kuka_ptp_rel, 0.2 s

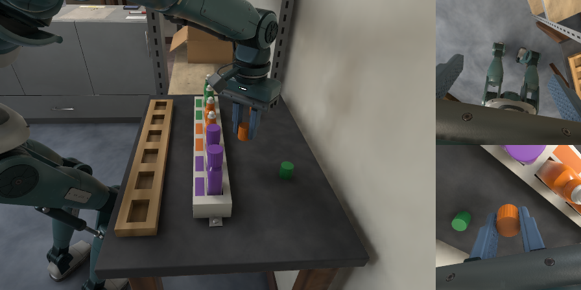R joints 50 115 -73 107 -80 67 -6, 238 -575 98, 0 0 -100, 3 100 0, 27. L joints 151 25 -120 86 -37 97 -130, 398 124 439, 0 0 -100, 0 -100 0, 110. Torso joints 371. Base. Camera -197 -791 420, 67 44 -60, 56 -83 3

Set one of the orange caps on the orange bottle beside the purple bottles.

R: PTP_REL {A1 2.16, A2 1.86, A3 2.18, A4 1.91, A5 0.66, A6 3.89, A7 -23.07}
R: GRIP(18.4)
L: PTP_REL {A1 -0.04, A2 0.05, A3 -0.03, A4 0.16, A5 -0.04, A6 -0.14, A7 0.04}
SET_torso({t1 0.9})
